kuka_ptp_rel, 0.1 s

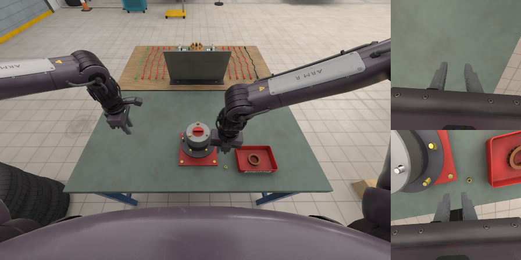R joints 116 26 -130 120 -55 8 5, 389 -110 157, 0 0 -100, -12 -99 0, 19. L joints 116 52 -126 103 -72 11 -127, 479 288 193, 0 0 -100, -100 -9 0, 30. Torso joints 786. Base. Head 0 55. Camera 128 2 686, 57 0 -82, 0 -100 0

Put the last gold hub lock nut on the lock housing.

R: PTP_REL {A1 -3.62, A2 1.82, A3 -0.71, A4 -0.41, A5 0.37, A6 -3.78, A7 -12.93}
L: PTP_REL {A1 0.12, A2 0.11, A3 0.00, A4 0.05, A5 -0.08, A6 0.06, A7 -0.07}
SET_torso({t1 -0.8})
